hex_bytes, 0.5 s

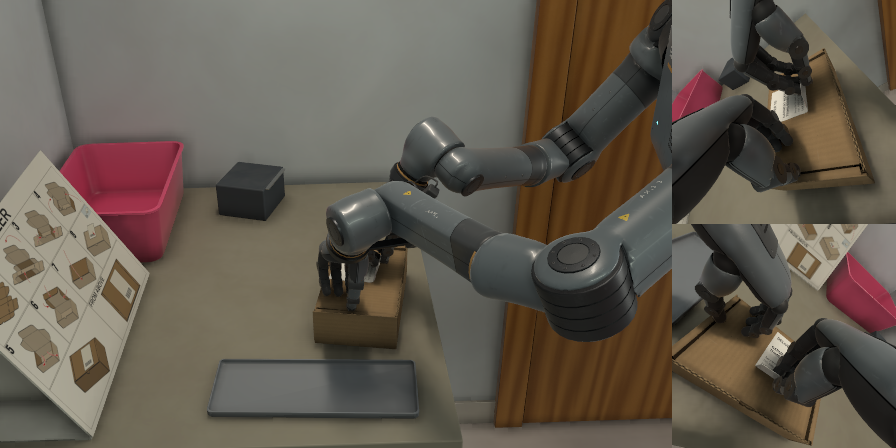R 55 699 1105, 10 99 -1, -98 10 14, 0, tips 17 39 123, 24 54 125, 6 53 125, -12 46 120. L 2 717 1019, -3 100 -1, 22 -1 -98, 25, tips 17 -26 124, 25 -66 124, 6 -68 124, -15 -69 121. Base. Camera 1577, -1 50 87, 100 3 0

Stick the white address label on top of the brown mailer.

7FF75D8938F27E57B2F367F479380980A86C80580086D8077FD86C8037FD8058068008008008557F880E7F78027E37FF800800800800800800800800800
